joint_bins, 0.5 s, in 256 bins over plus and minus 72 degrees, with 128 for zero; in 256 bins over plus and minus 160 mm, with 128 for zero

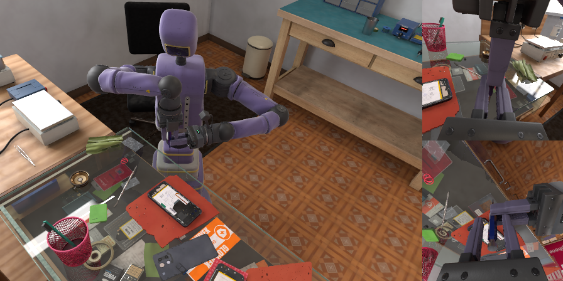R joints 130 23 -93 94 120 -98 57, 340 -31 127, 0 -1 -100, -26 97 -1, 26. L joints 80 58 -81 131 142 -3 118, 338 -22 103, 26 -97 0, -97 -26 0, 10. Torso joints 283. Camera 1036 -11 788, -71 11 -69, 7 99 9

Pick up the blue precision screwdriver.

128 128 128 128 128 128 128 2 128 128 128 128 128 128 128 0 128
